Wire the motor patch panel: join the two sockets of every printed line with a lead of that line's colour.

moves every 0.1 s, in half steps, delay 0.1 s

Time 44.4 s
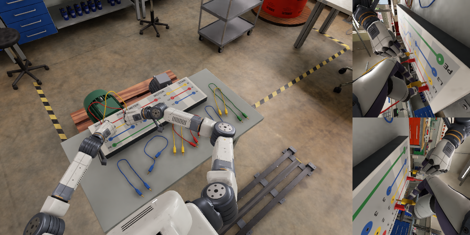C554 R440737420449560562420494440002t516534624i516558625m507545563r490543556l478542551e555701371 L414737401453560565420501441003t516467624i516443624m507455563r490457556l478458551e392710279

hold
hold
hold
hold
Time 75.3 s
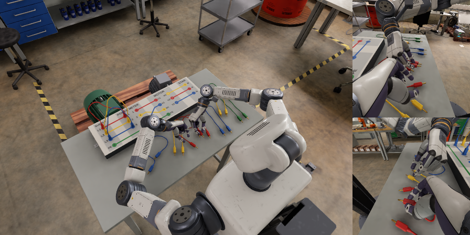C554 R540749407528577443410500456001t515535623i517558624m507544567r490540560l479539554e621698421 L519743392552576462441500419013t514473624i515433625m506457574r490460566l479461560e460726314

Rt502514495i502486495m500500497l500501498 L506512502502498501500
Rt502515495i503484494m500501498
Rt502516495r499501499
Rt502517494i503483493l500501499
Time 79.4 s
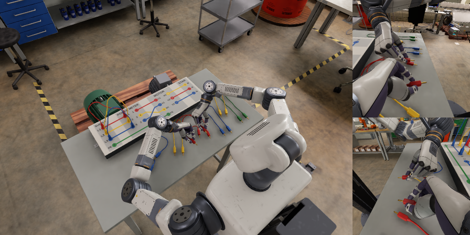C554 R543746411528577443410500456001t515536623i516558625m507545563r490543556l478542551e623697421 L525747392549576459436500423001t516464624i516441625m507456563r490459557l478459551e464727317

Rt502514495i501485494
Rt503512496i499486494
Rt502511497i501488496
Ri502489496
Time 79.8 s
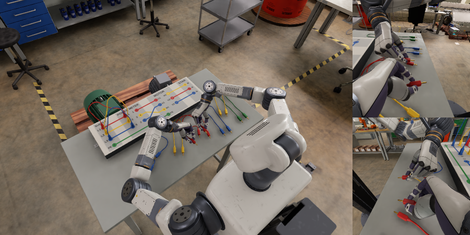C554 R543747411528577443410500456001t516535623i516558625m507545562r490543556l478542551e623697421 L526747392549576459436500423001t516464624i516441625m507455563r490457556l478459551e464727317

Rt502511497
Ri502490497
R497494500503500502500t501510497 L496494502503500502500
R493486500508500506500 L490486503508500506500
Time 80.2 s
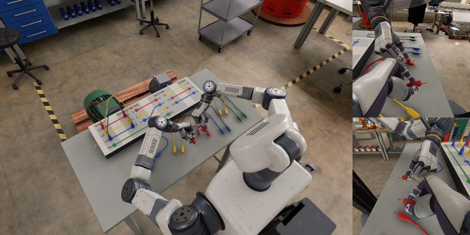C554 R543747411528577443410500456002t516535624i516558625m507545562r490543556l478542551e623697421 L526747392549576459436500423001t516464624i516441625m507455563r490457556l478459551e464727317

R487472501517498510500i501490496 L482470504515502513500
R483460503524498515500 L475458507521502518500t502490497
R479452505531498518500e516466505 L470452507526502522500
R479452505533498519500 L467450508529502524500
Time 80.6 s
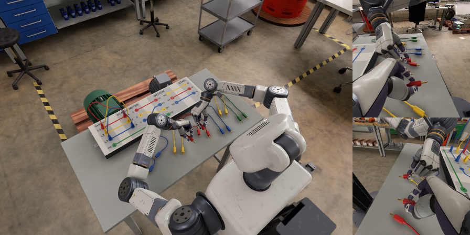C554 R540741411523585452411499455002t516535624i516558625m507545562r490543556l478542551e625694421 L522741393542585467435502424001t516464624i516441625m507455563r490457556l478459551e460724317

R478450503532496521500 L467446508529502524500
R478452503532496521500 L468448509527502525500
R475454507532498521500 L464452511527502525500
R473460510532498521500t501509497 L462458514529504524500
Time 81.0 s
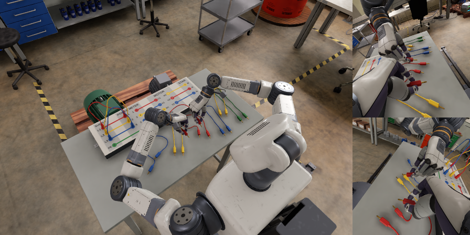C554 R535731413510596475412497452002t516535624i516558625m507545562r490543556l478542551e629688421 L514730396525596486433506426001t517464624i516441625m507455563r490457556l478459551e454717317

R463472520533496519500 L453470523529504524500
R452484532533496519500 L443482530528502523500
R440494541532498521500e473496510 L433492537529502524500e477480483
R437500545532498521500 L428502541529502524500
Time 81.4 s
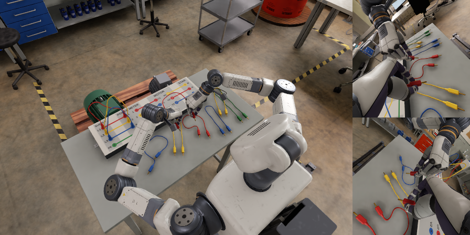C554 R526725418495600500414496449002t516535624i516558625m507545562r490543556l478542551e627686422 L503723401507600507430510429001t517464624i516441625m507455563r490457556l478459551e450712316

R436502547533498519500 L426504543529502524500t501489496
R437504545533498519500 L429504542528502523500
R436506547532496521500 L429504542529502524500t501490497i501510497
R436506547532496521500 L426504543529502524500
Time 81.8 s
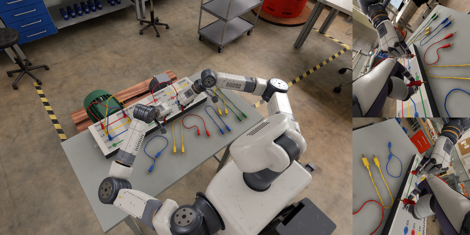C554 R512725429481595523416496446002t516535624i516558625m507545562r490543556l478542551e620687424 L487724411490595528427512433001t517464624i516441625m507455563r490457556l478459551e446710312

R436506547532498521500e465506504 L426504543529502524500i501510496
R436506547535498521500e466508502 L429504542529502524500
R434506549535498520500 L426506543529502524500t501489496
R437508548532498521500 L428508544529502524500
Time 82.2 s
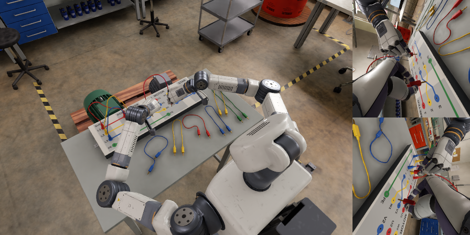C554 R497725441466583545418497444002t516535624i516558625m507545562r490543556l478542551e612689425 L470724421474584548423512437001t517464624i516441625m507455563r490457556l478459551e445710309

R440516551529498519500 L433516547526502522500
R445528551525498516500 L442526549523500519500t501487495i502514495
R452540552521498513500 L453540550518500516500t502484494i503516494
R460550548516498509500 L464550548512502511500t502482494i504519493
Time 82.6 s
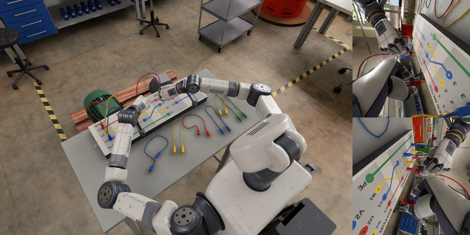C554 R485727450456568558419498442002t516535624i516558625m507545562r490543556l478542551e603694424 L457726431463570562421512440001t517464624i516440625m507455563r490457556l478459551e446712310

R473546537508500506500t500510497 L476546539508502506500t502480492i504521491
R483538523505500504500 L484536525505500504500t501485495i502516494m500499499l500499499
R493520510 L493520510t501488496i500514495
R499510502 L500508503t500491497i499510496
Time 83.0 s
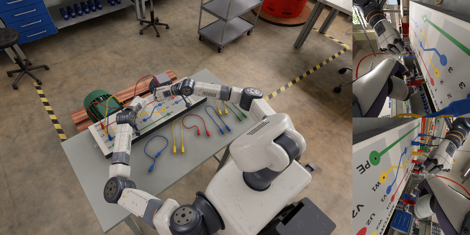C554 R476737460452560564419499441002t516535624i516558625m507545562r490543556l478542551e596700422 L449736441459561568420511442000t517463624i518441625m507455563r490457556l478458551e451714314

Lt501491497i500510497
hold
hold
R500500500
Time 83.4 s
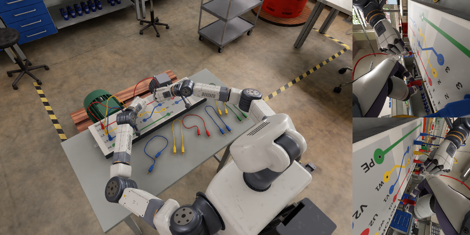C554 R476738461452559565420499441002t516535624i516558625m507545562r490543556l478542551e595701421 L449737441459561568420511441002t517464624i516440625m507455562r490457556l478458550e451715315

L500500500499500502500
R500502500497500498500 L500502497496500505500
R497504500494500495500 L500504497495500506500
R497506500495500494500 L500506497494500508500
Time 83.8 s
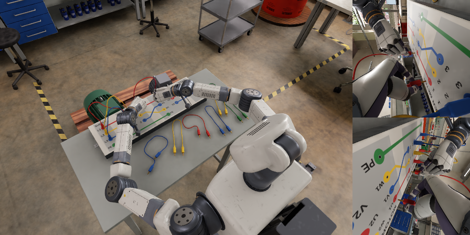C554 R476739461452560564420499441002t516535624i516558625m507545562r490543556l478542551e595701421 L449737441458561567419509441001t517464624i516440625m507455562r490457556l478458550e451714315

R497510500496500495500 L501508498495500506500
R500512500 L501510498498500503500
R501512498 L500512500
R500510500 L500510500t500491497
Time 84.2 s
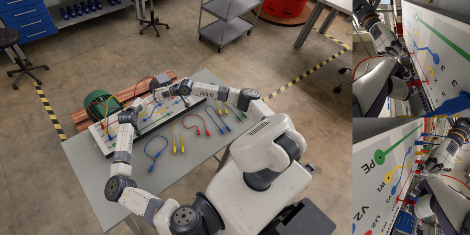C554 R476741461454563562420500441002t516535624i516558625m507545562r490543556l478542551e593701421 L449739440455561565419503441001t517464624i516440625m507455562r490457556l478458550e451714315

R500508500 L500508500
hold
hold
hold
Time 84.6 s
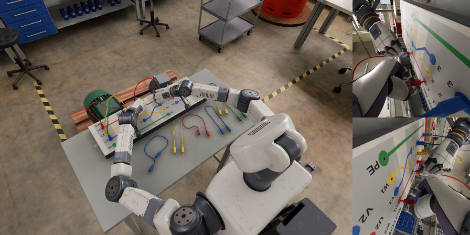C554 R476742460454563562420500441002t515535624i516558625m507545562r490543556l478542551e593701421 L449741440455561565419504441001t517464624i516440625m507455562r490457556l478458550e451715315

hold
hold
R500506503t502513496i502488496m499500501l500500501 L500506500t500489496i502513495m500500501
R501512506t503524490i504477490m499500502r500499501 L499512502t500486495i503516494
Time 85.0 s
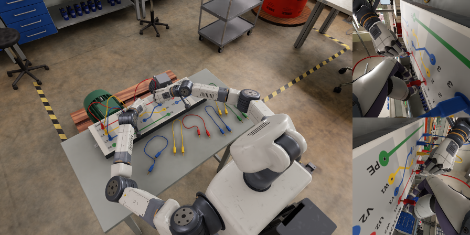C554 R476742460454563562420500441002t515535624i516558625m507545562r490543556l478542551e593701421 L449741440455561565419504441001t517464624i516440625m507455562r490457556l478458550e451715315

R501518506t505533483i507469483m500500501 L497518500t500485495
R501522506i506468482 L496522502t501481493i503519492
R502524507t505532484i506466481r500501499 L494526501t502478491i504523490
R502526507e498504499 L493526500t503475489i505526488
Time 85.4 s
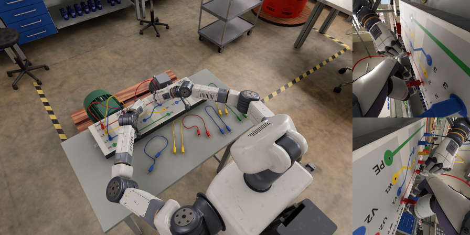C554 R476744461453563562420499441000t515537623i516559625m507545563r490542557l478542551e593703420 L449743440455561566419504441001t515463624i516441625m507455563r490457556l478458550e452715315

R504532508i507467482m500500499l501500499 L493530500t504472487i506529486
R503536510 L490536500t505469485i506532483
R503542512 L489542502t506468483i507534481
R503544512 L487546501t506468483
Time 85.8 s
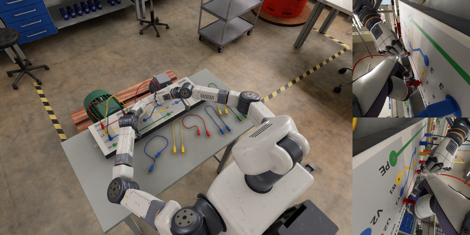C554 R476746461453562563420499440000t514537623i516559625m507545563r490543556l478542551e593703420 L449744440455559567419505442000t513462623i516440625m507455563r490457556l478458550e452716315

L487546501
R502542511 L487548501
hold
hold
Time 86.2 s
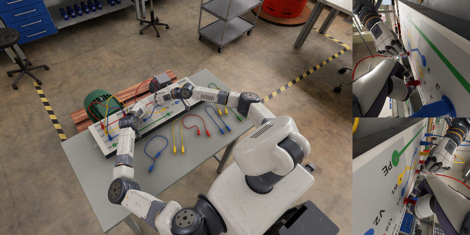C554 R477746461452561563420498440000t513537623i516559625m507545563r490543556l478542551e592704419 L449745440455559567419505442000t512461622i515439625m507455563r490457556l478458550e453717315

L489538502
hold
hold
R501528508 L492526501
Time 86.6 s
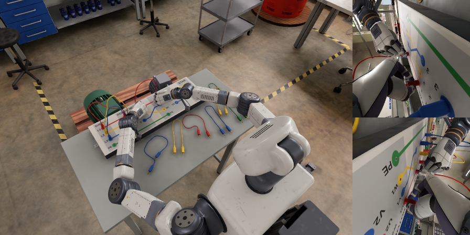C554 R477746461452561563420498441000t512538623i516559625m507545563r490543556l478542551e592704419 L449745440455559567419505442000t512461622i515439625m507455563r490457556l478458550e453717315

R501516506 L494514501
R499504504 L497502500
R499494502 L500494500
R500494500 L500494500
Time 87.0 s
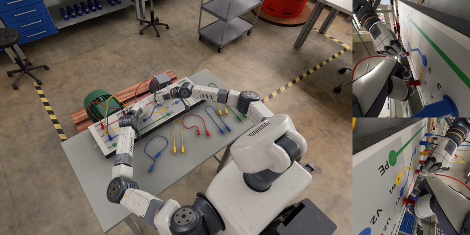C554 R476745461453563562420499441000t514537623i516559625m507545562r490543556l478542551e593703420 L449745440456561566419504441000t514461623i516440625m507455563r490457556l478458550e452717315

L500494497
Rt504532483 Lt504471486i506532484
Lt504470485i507533483
Lt504468483i507534481
Re498476509
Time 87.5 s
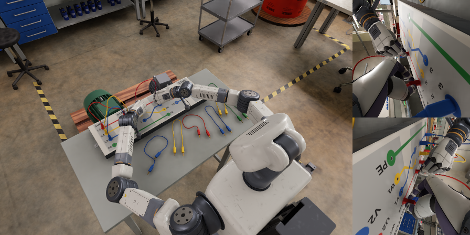C554 R476745461454564562420500441000t515537623i516559625m507545562r490543556l478542551e593702420 L449744440456562565419504441000t514461623i516440625m507455563r490457556l478458550e452716315

Re499458514
Re498456513
Rt503532484e497460510
Re493460510
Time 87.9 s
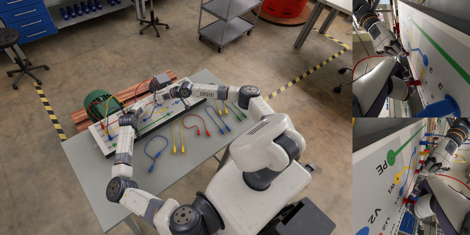C554 R476745461454564562420500441000t515537623i516559625m507545562r490543556l478542551e593696423 L449744440455562565419504441000t514461623i516440625m507455563r490457556l478458550e452716315

Re491460508
Re490466507
hold
hold
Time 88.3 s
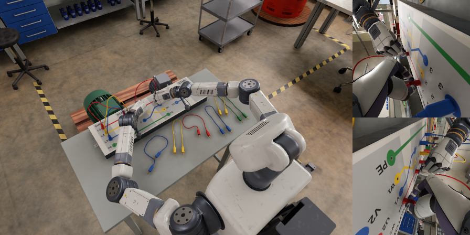C554 R476745461454564562420500441000t515537623i516559625m507545562r490543556l478542551e591688424 L449744440455562565419504441000t514461623i516440625m507455563r490457556l478458550e452716315

Lt503468483
Rt502532484
hold
Rt500520492i504479491 L498496499t501480492i504522491
R500500500t500504499i501496499 L500498500t500497499i500504499
R500504500t500498500i499502500 L500500500t500502500i500498500
Rt500497500i499504500 Lt500503500i500496500
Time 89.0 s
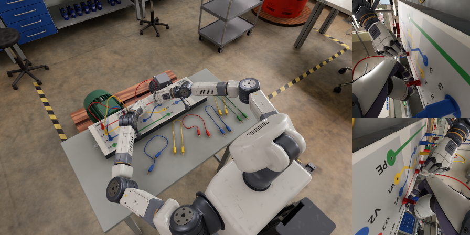C554 R476745461454563562420500441001t515536623i516559625m507545562r490543556l478542551e591688424 L449744440455562565419504441000t514462623i515439625m507455563r490457556l478458550e452716315

R501502498t500493500i499505500m500500502r500499501l500499501 L502500497t500508500i500494500m500500502r500501501l500501501
R506498489t500492500i500506500r500500503 L507498490t501509501i500494500m500499504r500501502l501503503
R513492479t500494501i500503500m500500505r500499504l500499504 L513492479t501507501i499498500m500501505r500502506l500502503
R522486474m500497506r500497505l500499504 L517486470i500501500m499500506r500501504l501502506
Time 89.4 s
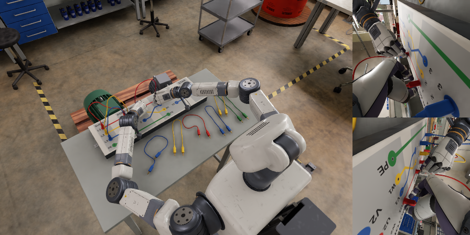C554 R477745460454563562420500441010t515530623i515565625m507545564r490543557l478541551e592687425 L449744439455561565419503441011t514469623i515433625m507454565r490457557l478459552e452717314

R528484469m499499508r500498506l501499506 L521482465i500502500r500502506
R530482463498500499500l500500503e535474506 L523480462m500500502r500501505l501500503
R536476452494502498500l500500503e560520502 L526474447496502499500m500500502r500501504l500500502e478496459
R542470444490506500500m500501502r500500502l500500502 L530470433490504500500l500500502
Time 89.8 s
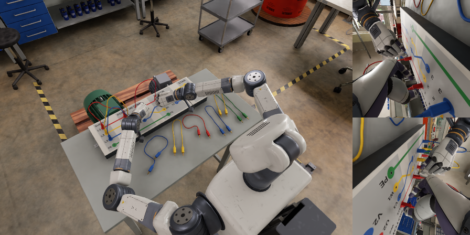C554 R482742453454563562420500440013t515527624i515566625m506543572r490541564l478540557e597678426 L453741432455561565419504441014t514473624i515433625m506455570r490460564l479461557e449718307

R535470439484510501500 L527472430483508500500m500500502r500500501
R522480437476514499500 L520482433474514498500
R509486437470518500500m500500501 L513488438470516497500
R505492439467520501500 L511492441465518497500m500501501
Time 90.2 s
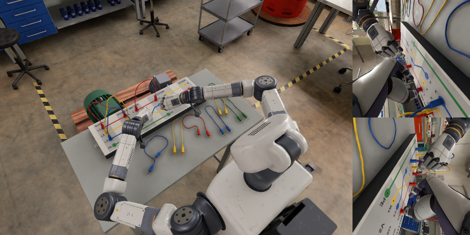C554 R490736440458571557416493447013t515527624i515566625m506544574r490541566l478540559e609685426 L459735417459569560416497446014t514473624i515433625m506455572r490460566l478461559e443714299

R505494439467520501500 L511492441464518498500
R506492438467520501500 L512490439465518497500m500501501
R506492438466520499500 L512492439464518496500m500500501
R503492438466520499500 L511492441464520496500m500500501
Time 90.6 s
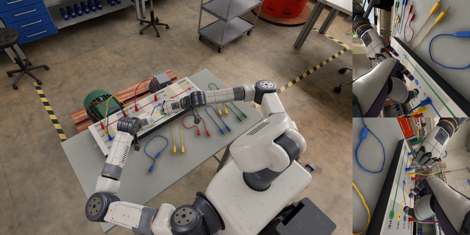C554 R491735426465583544409481463013t515527624i515566625m506543574r490541566l478540559e610691424 L462734404467582546410486459013t514473624i515434625m506456573r490460566l478461559e439707297

R505494439467518501500 L511494441464520498500
R505494439468518499500 L513494442464518498500
R507494440468520499500 L513492442465518497500
R506492438466520499500 L513492442465518497500
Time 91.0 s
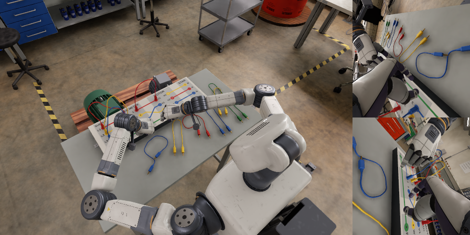C554 R492734412471592527405475482013t515527624i515566625m506543574r490541566l478540559e610695423 L465733390473593527405479477013t514473624i515434625m506456574r490460566l478461559e437702298

R506494438467520501500 L511494441465518497500
R506496438467520501500e492518494 L513496442462518497500
R505496442466520499500e492518494 L512498447462518497500
R504498448466518499500 L510500453465516497500
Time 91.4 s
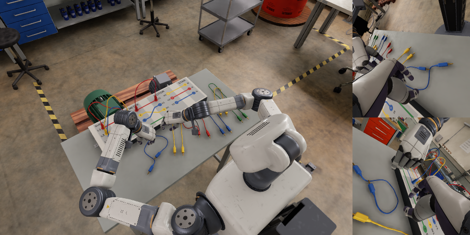C554 R494732398473596508404473503013t515527624i515566625m506543574r490541566l478540559e608700422 L468732376477597506403478495013t514473624i515434625m506456574r490460566l478461559e436699300

R500508456467518501500 L506508462465518497500e501478523
R497516468467520501500 L499516472464518498500e500464530
R490524480466520500500 L494520481464518498500e503458537
R487528488468518499500 L493524485467516498500e508464540
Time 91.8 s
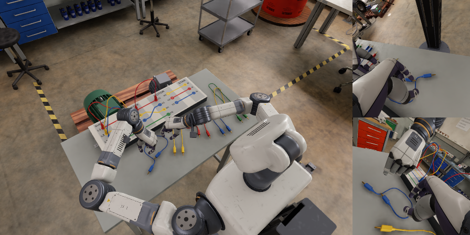C554 R494734388472595487406476524013t515527624i515566625m506543574r490541566l478540559e607707419 L469734366478596483403481514013t514473624i515434625m506456574r490460566l478461559e436694305

R487530488467520501500 L492524487467516498500e512470544
R487530488467520501500 L493524485465518497500e517474547
R488532486467520501500 L495526486467518498500e520476547
R487532488467520501500 L495526486467518498500e525480551
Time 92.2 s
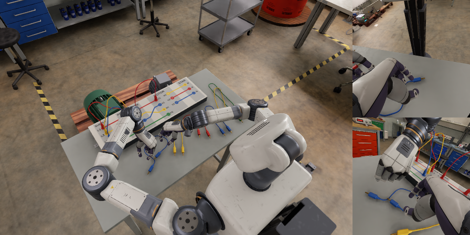C554 R491740384469590468411484542013t515527624i515566625m506543574r490541566l478540559e606714415 L467738362476589462406488531013t514473624i515434625m506456574r490460566l478461559e439687314

R488530489470518500500 L494522488470516497500e525486543
R490528490473516500500 L496518489474512498500e525490541
R492520491477514501500 L497514490483508500500e517492527
R495514494484510501500 L499508494492506501500e509494514
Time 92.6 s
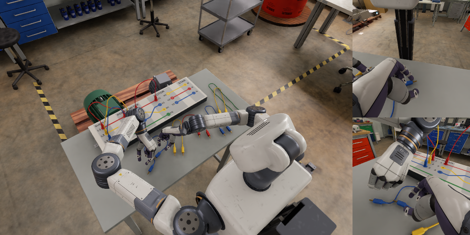C554 R488746381464580453418496557013t515527624i515566625m506543574r490541566l478540559e606721411 L466743359472579445410498543013t514473624i515434625m506456574r490460566l478461559e444684324

R498508496493504500500 Le504496508
L500500500
hold
hold
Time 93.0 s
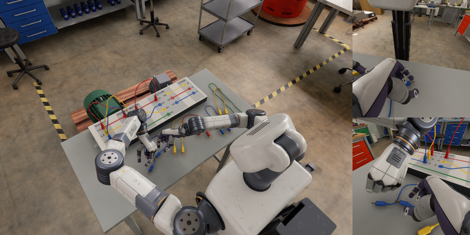C554 R488748380461577449420500560013t515527624i515566625m506543574r490541566l478540559e606724409 L465744358471577443411500546013t514473624i515434625m506456574r490460566l478461559e445683326

R491514496500502500500
R483528490500506500500 L500500500498500499500
R481538489
R483542490500504500500
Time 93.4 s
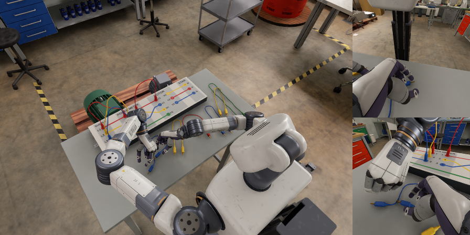C554 R485752379460577450422500562013t515527624i515566625m506543574r490541566l478540559e605726407 L465744358471577443411500545013t514473624i515434625m506456574r490460566l478461559e445683326

R490532493
R498518496
R498508499
hold
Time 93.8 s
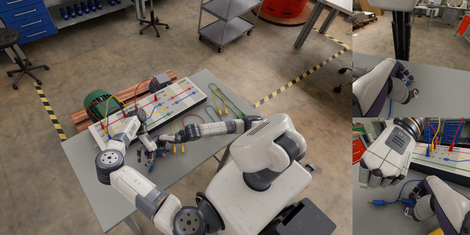C554 R483757377460577450422500563013t515527624i515566625m506543574r490541566l478540559e603730404 L465744358471577443411500545013t514473624i515434625m506456574r490460566l478461559e445683326

R500502500
Rt500505500i500496500
Ri500490500
Rt499505500
Rt499505500i500496500
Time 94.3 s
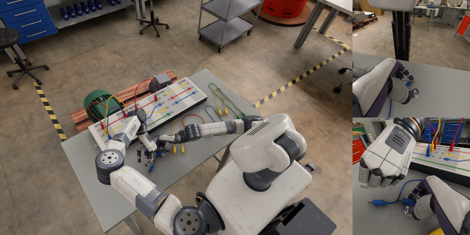C554 R483758377460577450422500563007t516531624i515561625m506543574r490541566l478540559e603730404 L466744358471577443411500545013t514473624i515434625m506456574r490460566l478461559e445683326

Rt499504500i500498500
Rt499504499i501495499
Rt500513496i503485495m500500497r500500498l501500498
Rt501521491i504478490r500500497
